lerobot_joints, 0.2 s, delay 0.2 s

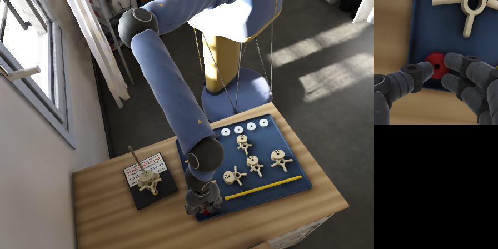R joints -17 105 -6 74 -70 19 17, 523 -971 31, 0 0 -100, 46 89 0, 11, tips 0 -14 176, 15 20 178, -15 19 178. Torso joints 504. Base. Camera 742 -1154 935, -46 37 -81, 74 67 -11
{"j1.pos": -17.3, "j2.pos": 104.7, "j3.pos": -5.7, "j4.pos": 74.5, "j5.pos": -70.4, "j6.pos": 19.2, "j7.pos": 16.8, "grip.pos": 7, "thumb_x.pos": 0.0, "thumb_y.pos": -14.4, "thumb_z.pos": 176.2, "index_x.pos": 15.2, "index_y.pos": 19.9, "index_z.pos": 178.4, "middle_x.pos": -15.2, "middle_y.pos": 18.8, "middle_z.pos": 178.2, "t1.pos": 503.8, "forward.pos": 0.0, "left.pos": 0.0, "turn_left.pos": 0.0}

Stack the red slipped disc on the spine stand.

{"j1.pos": -10.2, "j2.pos": 109.2, "j3.pos": -12.6, "j4.pos": 78.4, "j5.pos": -70.3, "j6.pos": 22.6, "j7.pos": 19.4, "grip.pos": 0, "thumb_x.pos": 0.0, "thumb_y.pos": -1.5, "thumb_z.pos": 170.3, "index_x.pos": 15.2, "index_y.pos": 8.1, "index_z.pos": 174.3, "middle_x.pos": -15.2, "middle_y.pos": 8.1, "middle_z.pos": 174.2, "t1.pos": 503.4, "forward.pos": 0.0, "left.pos": -0.1, "turn_left.pos": 0.0}
